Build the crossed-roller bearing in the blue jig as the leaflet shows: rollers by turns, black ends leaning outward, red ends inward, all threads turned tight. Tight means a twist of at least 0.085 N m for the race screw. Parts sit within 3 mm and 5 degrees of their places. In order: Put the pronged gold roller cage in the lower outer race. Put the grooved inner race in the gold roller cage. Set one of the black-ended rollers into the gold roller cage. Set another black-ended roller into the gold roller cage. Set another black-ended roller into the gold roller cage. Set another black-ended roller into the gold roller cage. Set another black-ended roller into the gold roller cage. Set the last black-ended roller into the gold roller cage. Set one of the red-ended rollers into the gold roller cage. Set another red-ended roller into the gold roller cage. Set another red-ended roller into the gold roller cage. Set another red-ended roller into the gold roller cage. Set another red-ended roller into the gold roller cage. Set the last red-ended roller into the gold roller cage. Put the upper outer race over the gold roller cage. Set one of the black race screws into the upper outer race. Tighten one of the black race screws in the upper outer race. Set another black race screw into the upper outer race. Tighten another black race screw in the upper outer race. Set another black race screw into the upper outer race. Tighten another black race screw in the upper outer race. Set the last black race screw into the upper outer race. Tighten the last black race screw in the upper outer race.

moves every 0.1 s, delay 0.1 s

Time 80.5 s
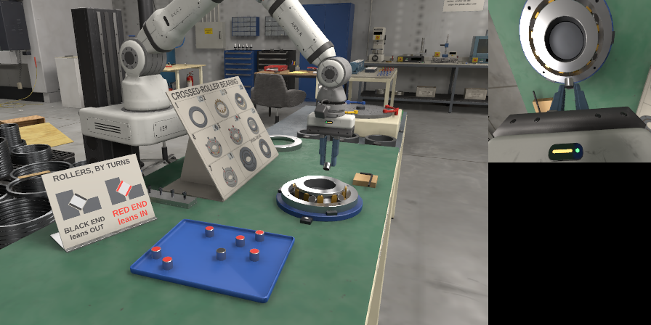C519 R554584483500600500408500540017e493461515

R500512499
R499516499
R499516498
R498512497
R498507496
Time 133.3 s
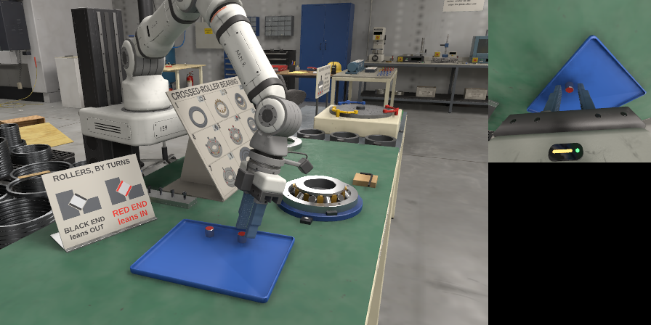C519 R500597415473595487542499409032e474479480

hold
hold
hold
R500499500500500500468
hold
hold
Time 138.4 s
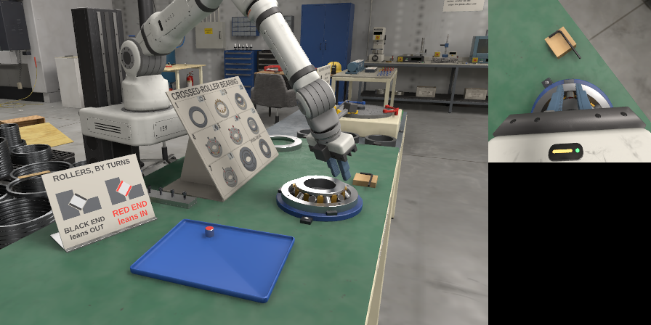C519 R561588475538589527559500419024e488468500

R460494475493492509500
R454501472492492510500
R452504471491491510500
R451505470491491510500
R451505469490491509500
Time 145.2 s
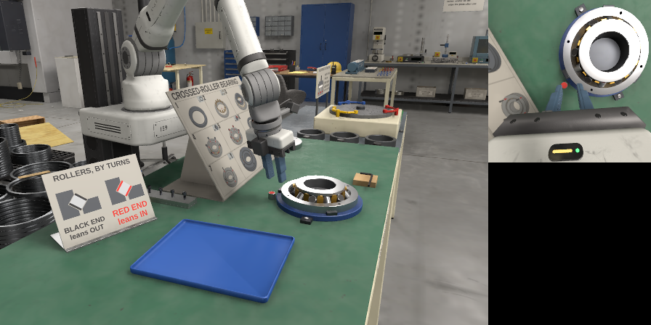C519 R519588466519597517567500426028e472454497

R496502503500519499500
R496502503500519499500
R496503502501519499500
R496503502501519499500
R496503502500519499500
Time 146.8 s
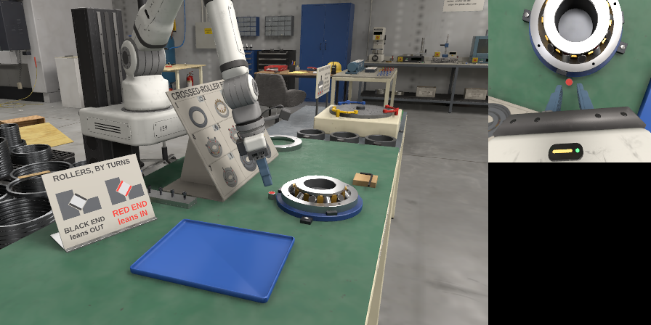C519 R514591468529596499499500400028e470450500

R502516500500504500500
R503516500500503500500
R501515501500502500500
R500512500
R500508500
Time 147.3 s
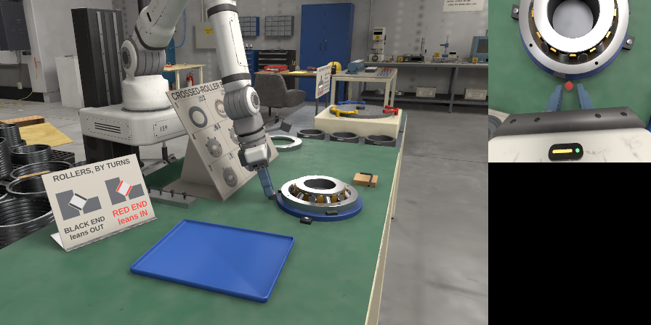C519 R515598469529596498493500400028e473455497

R500504500
R500502500
hold
hold
R500500500500500500472
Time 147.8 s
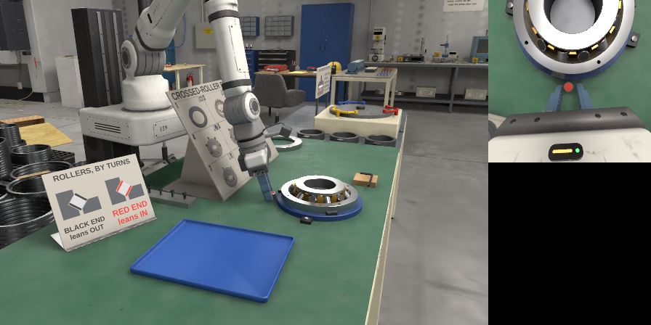C519 R515601468529596498493500400028e474457495

hold
hold
hold
hold
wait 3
R500490500
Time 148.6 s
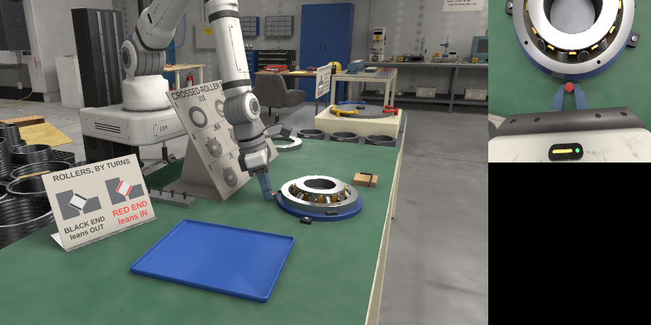C519 R515601468529596498493500400017e474457495

R500480501
R500473503500502501500
R500472505501505503500
R502477508501508505500
R502485511501510506500
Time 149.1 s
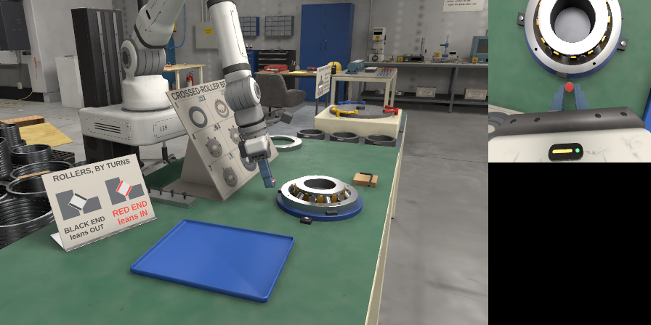C519 R515591469528596497490500401017e471450501

R503491512501512507500
R503494512502514508500
R503495512502514508500
R503496513502514507500
R503496512503514507500
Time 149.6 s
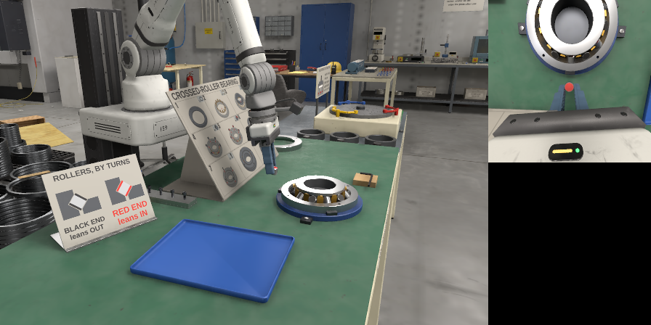C519 R517586476514599495469500405017e473446509

R505497512503514507500
R507498511504514507500
R509498512505515508500
R511498512506517508500
R512499512506517507500
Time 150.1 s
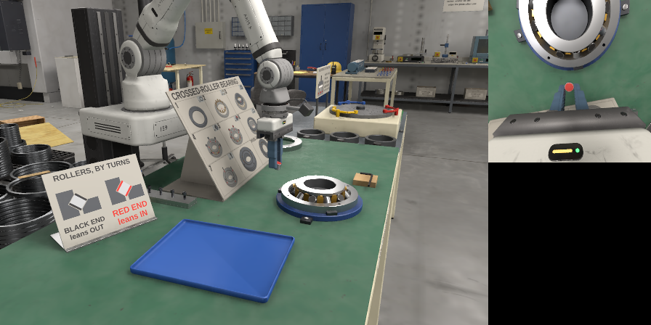C519 R520584482500600499445500416017e478447513

R513500511506517507500
R513499509507517507500
R514499507508517506500
R514499503508517505500
R515499500508517505500
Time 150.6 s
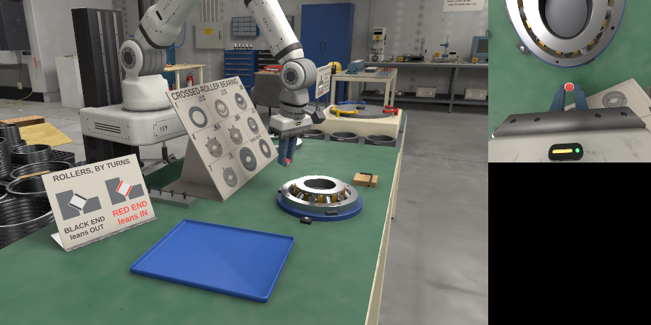C519 R527584487489599513422500437017e484453512

R515499497508517505500
R516499496509517504500
R516499495509517504500
R517499494509517503500
R517499494509516502500
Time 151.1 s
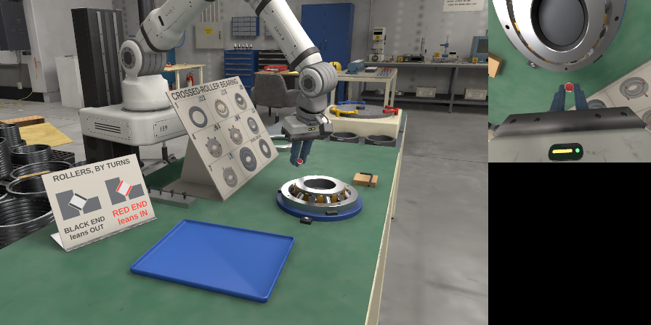C519 R535583486487594532407499464017e488462506

R516499495509515502500
R514499496507514501500
R508499497504509500500
hold
hold
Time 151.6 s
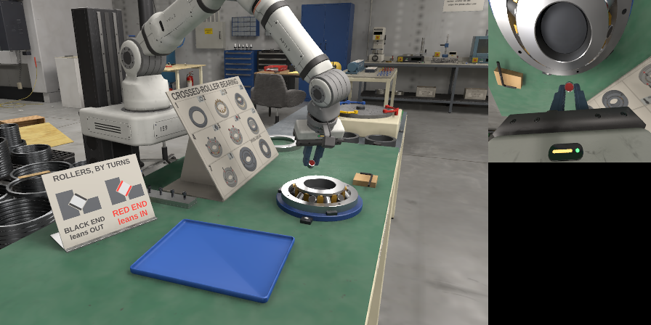C519 R542583484494588546401500489017e490470500

hold
hold
R501506500
R501513499
R501517498
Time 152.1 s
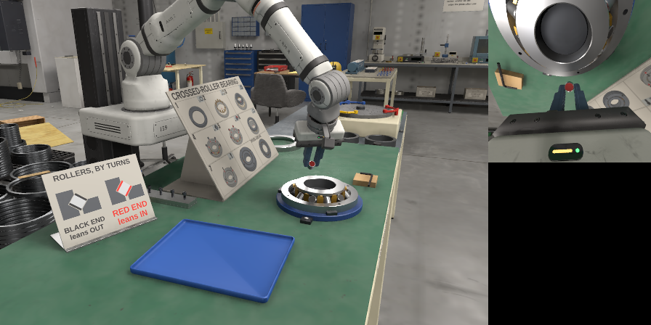C519 R543585484495588546401500489017e490470500

R500517498
R500513498
R500510498500501500510
R500504498500500500507
R500501499
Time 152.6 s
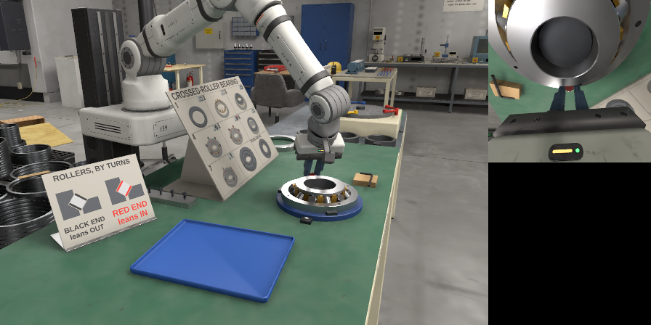C519 R543592482495588547401500489017e492476498

R500500500500500500500
hold
hold
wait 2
R499490503
R499481506500499500500
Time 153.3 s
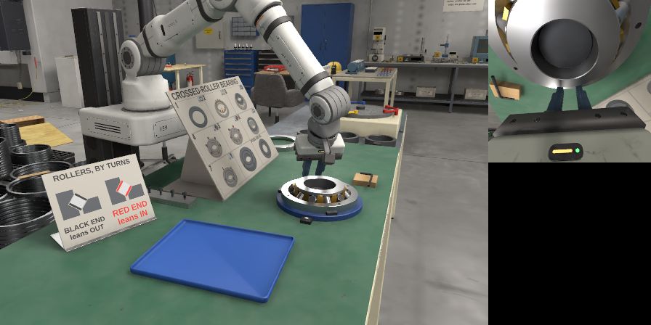C519 R543592482495588547401500489024e492476498

R499478514499494500500
R498482522497488500521
R499489526496484499500
R498496527496481499500
R498500527497480499500
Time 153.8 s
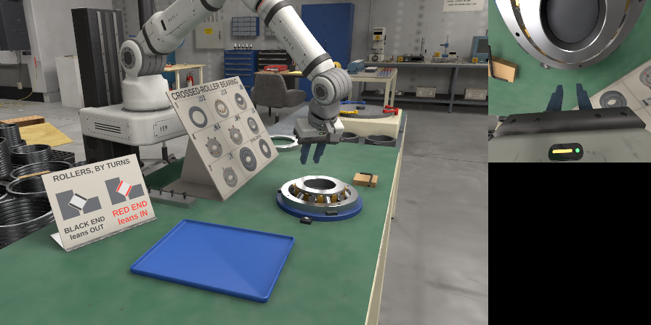C519 R542583491489590542403500475030e492467505

R499500527497481499500
R499500527497481498500
R499501527496481498500
R499500527496481498500
R500500527497481497500
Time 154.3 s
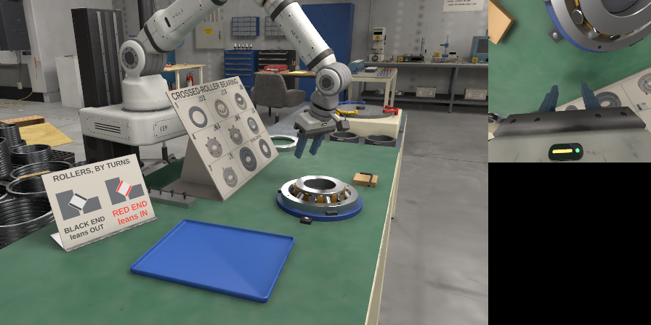C519 R542584505478593530418500443045e495463517

R500500527498481497500
R500500526498481497500
R500501527497481497500
R500501527498481497500
R500500527498480497500
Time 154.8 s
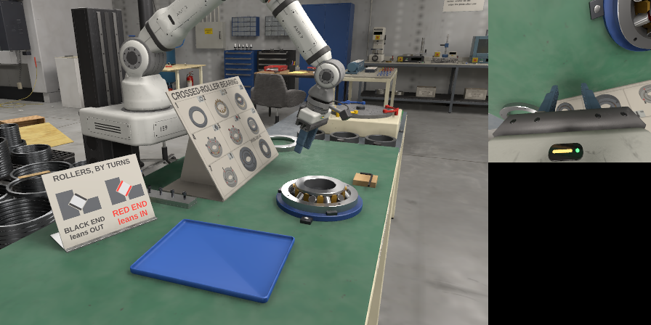C519 R542584519475595517443500418045e497458529

R501500526498481496500
R500500527499481496500
R500500527499481496500
R501500527499481496500
R502500527499481496500
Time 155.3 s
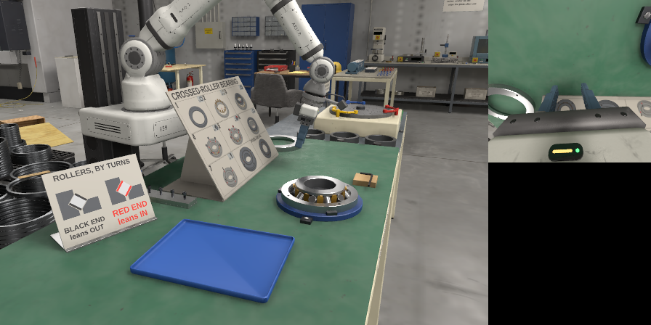C519 R542584533477597505476500403045e497454541

R502500528500481496500
R501500528500481496500
R501500528500481496500
R501500528501481496500
R502500528501481496500
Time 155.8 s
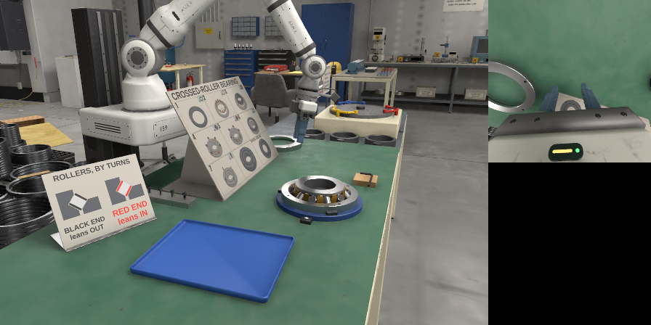C519 R543584548484599498511499401045e495451552

R501500527501481496500
R501500528502481496500
R502500529502481496500
R502501529502481497500
R502500529502481497500
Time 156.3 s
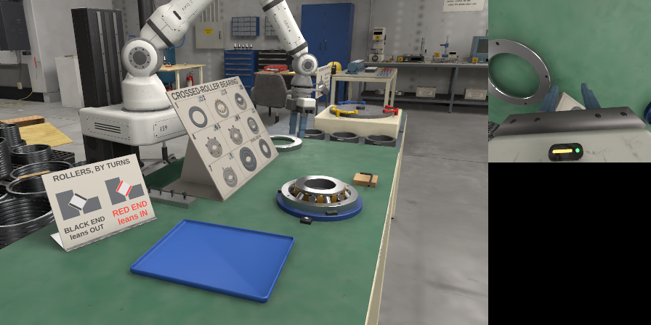C519 R544584563493600496545500411045e493449561

R501500528503481497500
R501501528503481497500
R501510525503483497500
R501519521502487498500
R501522512501493499500
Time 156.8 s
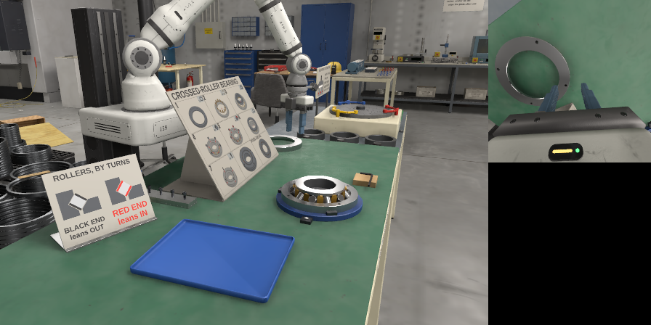C519 R544586578499600499572500431045e493450569

R501520504
R500512500
hold
hold
hold
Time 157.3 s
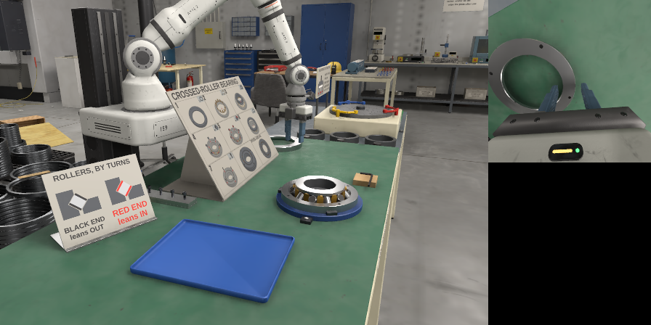C519 R544594581500600500576500435045e497455571

hold
hold
R500500500500499500500
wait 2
R503503504500496500500
R505506507500493500500
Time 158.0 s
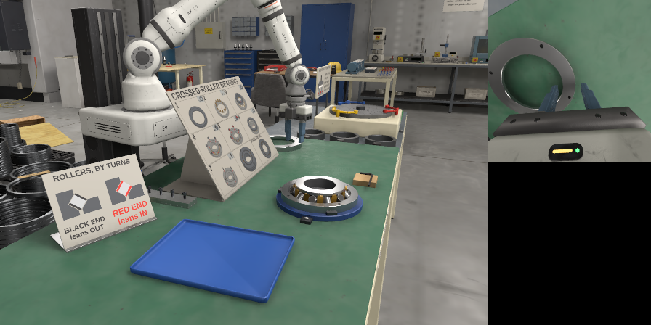C519 R545594581500600500577500436045e497455571

R505509507500494500500
R503509504500496500500
R501509501
R500508500
hold
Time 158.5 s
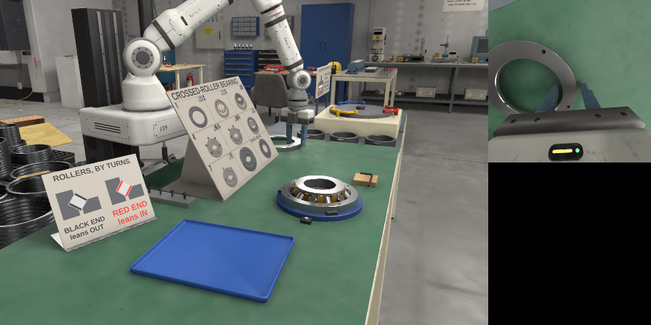C519 R546599584500600499582500443045e499459573

hold
R500500500500500500460
R500500500500500500460
R500500500500500500460
hold
R499500500500500500464
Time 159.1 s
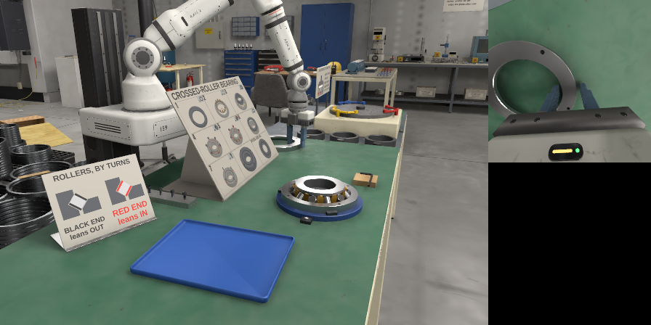C519 R546600584500600500582500443036e500460573

hold
hold
hold
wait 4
R499493500498500496500
R498486500494500492500
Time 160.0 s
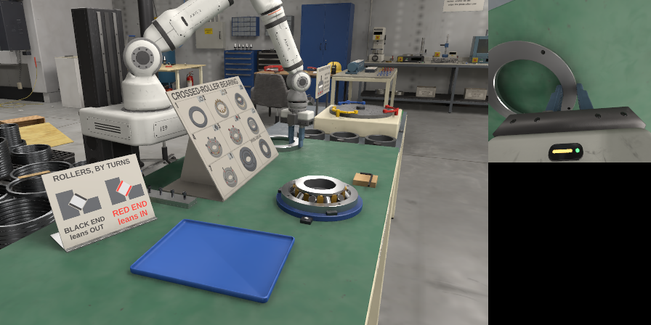C519 R546600584500600499582499442027e500460573

R497478501492499489500
R496474503491499487500
R495474504491499487500
R494475505491499487500
R493475506491499487500
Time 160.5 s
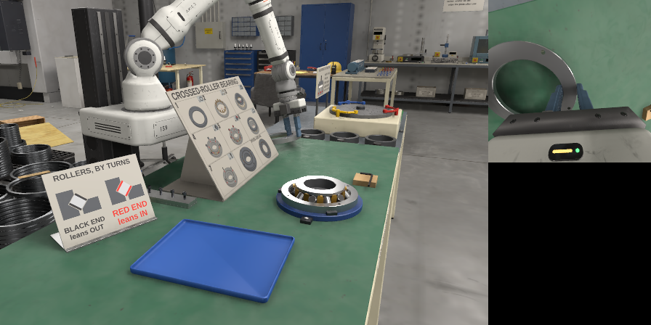C519 R544590584521597485579474444027e491451578

R492475506490499487500
R490474508490499486500
R488473509489499485500
R486473510489500484500
R485474511489500484500
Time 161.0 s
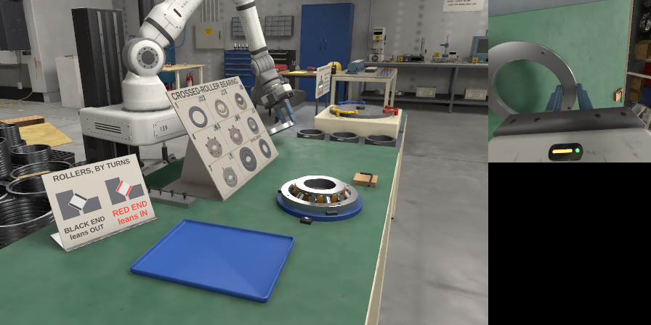C519 R540578588544584469569446452027e480444586

R484476512489499484500
R483478513488499484500
R481479514488500484500
R480481515489500484500
R480484515489500485500
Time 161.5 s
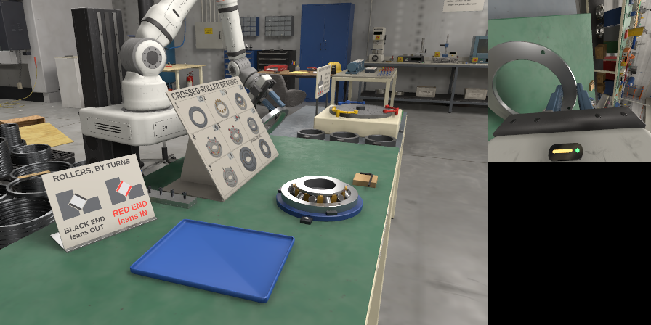C519 R531567594566559454549420466027e470443599

R479486515489500485500
R478488516489500485500
R478489516489500485500
R479487515490499486500
R481482513491499488500
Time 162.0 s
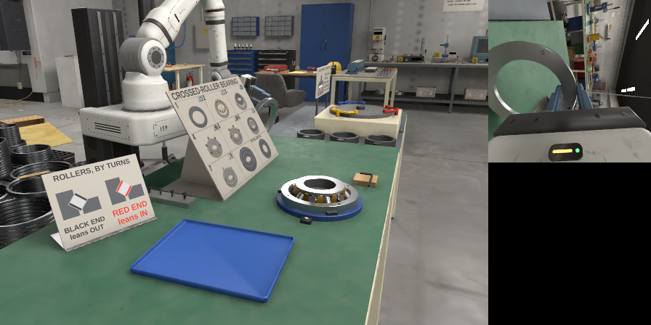C519 R520561602578528445523404484027e463451616

R489472507494500492500
R496462502498501496500
R506460496500503498500
R514465491499506499500
R525475485499510499500
